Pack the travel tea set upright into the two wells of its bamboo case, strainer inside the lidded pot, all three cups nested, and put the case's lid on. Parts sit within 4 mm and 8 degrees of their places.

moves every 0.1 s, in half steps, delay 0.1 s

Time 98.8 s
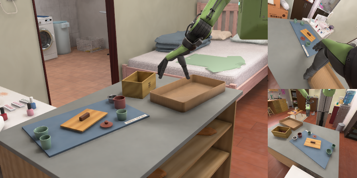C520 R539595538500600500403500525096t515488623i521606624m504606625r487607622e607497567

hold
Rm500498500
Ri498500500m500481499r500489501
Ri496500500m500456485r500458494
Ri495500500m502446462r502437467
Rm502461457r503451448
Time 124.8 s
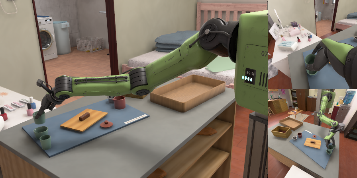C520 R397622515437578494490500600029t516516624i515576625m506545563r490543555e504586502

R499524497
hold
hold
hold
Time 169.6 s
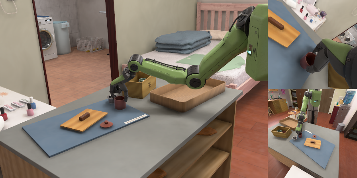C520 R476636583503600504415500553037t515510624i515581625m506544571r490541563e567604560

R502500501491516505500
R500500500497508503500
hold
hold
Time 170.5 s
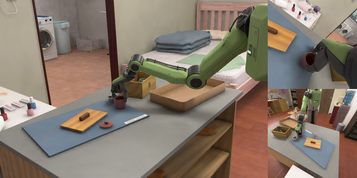C520 R476636583498600497422500563036t515511625i515579625m506544569r490542561e568604561

Rm500500497
Rm500500497r500501497
hold
R500492500500502500500m500501498r500501498
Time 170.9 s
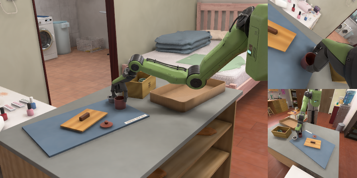C520 R476636583498600497422500563036t515511624i515580625m506544565r489543557e568604561

R499476502
R502454510500506500500
R511436525500512500500
R518428543500520500500
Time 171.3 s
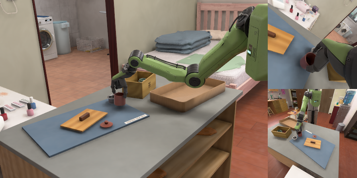C520 R476629584498600497425500566036t515511624i515580625m506545563r489544556e567603562

R524432559500526500500
R531444573501532498500
R533454578501534498500
R534462581501534498500
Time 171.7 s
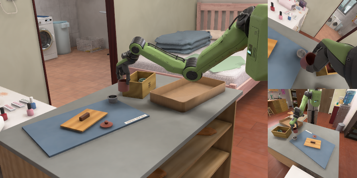C520 R482615598498600498440500580036t515511624i515580625m506545563r489544556e566598569

R536468581501534498500
R537474584501534498500
R536482586501534498500
R536490586501532498500
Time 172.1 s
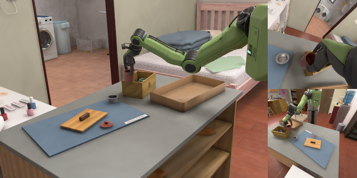C520 R490609616499600499463501593036t515511624i515580625m506545563r489544556e567591579

R536498581501528498500
R529510563503520499500
R518520539502512501500
R510520517500506500500
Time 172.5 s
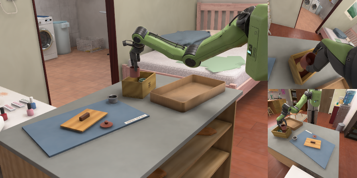C520 R496610631500600499480501598036t515511624i515580625m506545563r489544556e569586585

R505510504
hold
hold
hold
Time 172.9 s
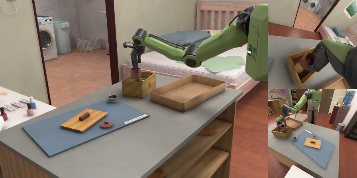C520 R497612632500600499482501598036t515511624i515580625m506545563r489544556e570586586

hold
R501522498499498497500
R501548498498496495500
R499570497499494497500
R498574499500494500500
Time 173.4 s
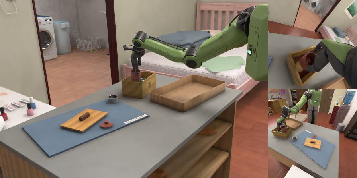C520 R497619632502600498480502598036t515511624i515580625m506545563r489544556e570589584

R501562498500494500500
R501540498
R501526498500498500500
R498516499500498500500
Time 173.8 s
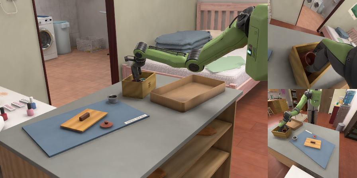C520 R497631632502600498477502597036t515511624i515580625m506545563r489544556e572591583

R498512499500498500500
R500512500
R500512500502498501500
R500510500
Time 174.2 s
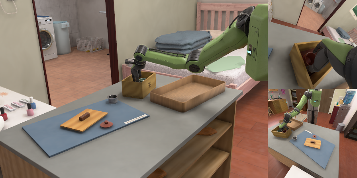C520 R497634632502600498476502597036t515511624i515580625m506545563r489544556e572592582

R501506498500498500500
hold
hold
R500500500
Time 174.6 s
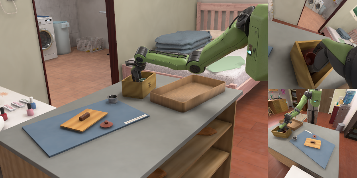C520 R497636632502600499474502597036t515511624i515580625m506545563r489544556e573593582

Rt500509499i501490499
Rt500503500i500497500
Rt500499500i500501500
Rt500498500i500502500
Rt500497500i500503500
Rt500497500i500503500
Rt500498500i500503500m500500501
Rt500501500i500502500m500499505r500498504
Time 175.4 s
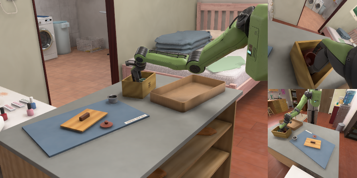C520 R497636632502600499475502597042t515508624i515583625m506545563r489544556e573593582

Rt500501500m500498507r500499505
Rm500499507r500499505
Rm500500505r500499505
Rm500501503r500499504
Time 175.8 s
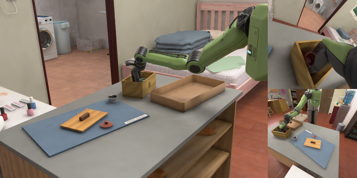C520 R497636632502600499475502597041t515508624i515585625m506543570r490542561e573593582

Rm500500502r500499504
R500496500
R500478500500504500500m500500501
R500454500500506500500
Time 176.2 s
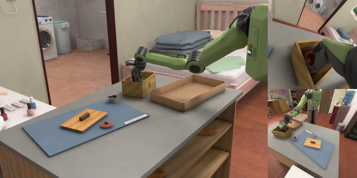C520 R497636632502600499475502597041t515508624i515585625m506543574r490541566e572593582

R496432494500510504500
R489424486498514510500
R467442461496510518500
R444468438495502526500
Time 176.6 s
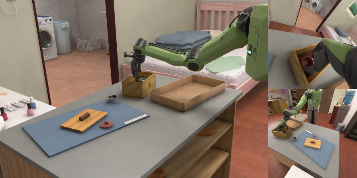C520 R496623631498600498482502598042t515508624i515585625m506543574r490541566e571590584

R433490425495494531500
R429504423495488531500
R429520423493486530500
R432530426492486529500
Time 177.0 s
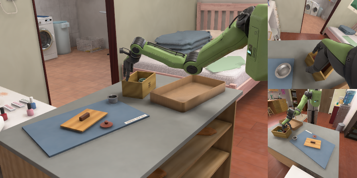C520 R482619616477597494478501598042t515508624i515585625m506543574r490541566e568593577

R440546437493486525500
R453558449494488524500
R471558467495492517500
R488546484495496511500
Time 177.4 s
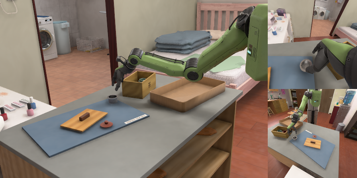C520 R468628602460591486469500595042t515508624i515585625m506543574r490541566e567599569

R498526495
hold
R500500500
hold
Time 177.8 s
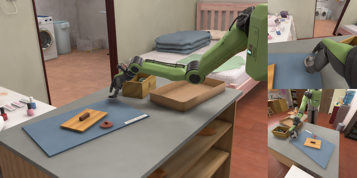C520 R466634600456588484467501594042t515508624i515585625m506543574r490541566e568601568

R500502500t500498500i500503500
R500516500500498500500
R500532500t500498500
R500536500500496500500
R500530500
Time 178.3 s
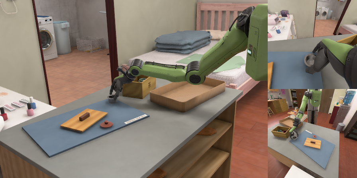C520 R466639600456588483466501594045t515506624i515588625m506543574r490541566e568601567

R500516500
hold
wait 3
R501500503
hold
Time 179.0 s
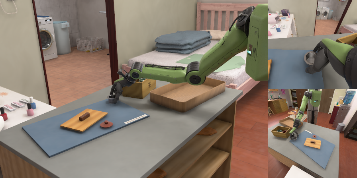C520 R466642600456588483465501594045t515506624i515588625m506543574r490541566e569602566

R499500502
hold
hold
hold
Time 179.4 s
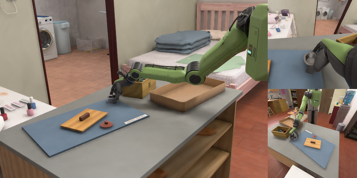C520 R466642600456588483465500594045t515506624i515588625m506543574r490541566e568602567

Rt500505500i500496500
hold
Ri500495500
Rt500504500i500495500
Rt500504500i500495500
Ri500495500
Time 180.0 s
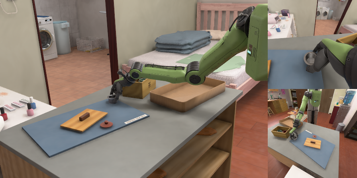C520 R466642600456588483465500594037t515511624i515582625m506543574r490541566e568602567

Rt500503500i500495500
Rt500503500i500495500
Rt500504500i500495500
Rt500501500i500498500
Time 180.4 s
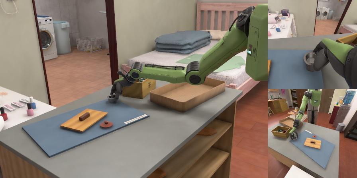C520 R466642600456588483465501594030t515515624i515576626m506543574r490541566e568602567

Rt501506499i501494499m500500499r500500499
Rt501510499i501489498m500500497r500500497
Rt501511499i501489498
Rt501512499i501488498m500500497r500500497
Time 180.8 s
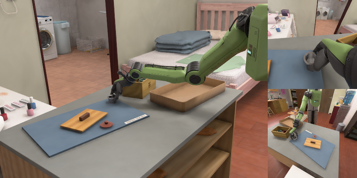C520 R466642600456588483465501594028t515516624i515574625m506544572r490541564e568602567

Rm500500497r500500497
Rm500500497
Rm500500497r500501497
R501492498
R501476498500502500500t500512498m500500497r500501497
